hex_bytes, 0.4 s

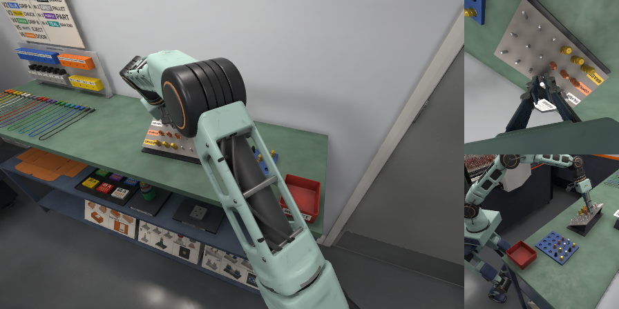R -201 447 684, 15 86 49, -78 40 -48, 15. Base. Camera 562, 0 66 75, 100 0 0

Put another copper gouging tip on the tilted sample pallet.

800800800800800800CDC800800800
